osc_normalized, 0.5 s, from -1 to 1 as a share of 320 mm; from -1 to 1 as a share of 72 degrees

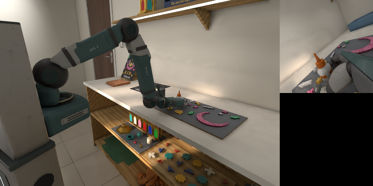R 614 -331 37, 94 8 -33, 8 -100 0, 45, tips 16 16 125, 21 78 126, 4 75 125. Base. Camera -237 -562 379, 81 49 -32, 51 -86 -2

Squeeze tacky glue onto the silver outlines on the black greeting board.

[0.000, 0.000, 0.000, 0.000, 0.000, 0.000, 0.43, -0.001, 0.021, 0.000, 0.000, -0.032, 0.000, 0.000, -0.024, 0.000, 0.000, 0.000, 0.000]
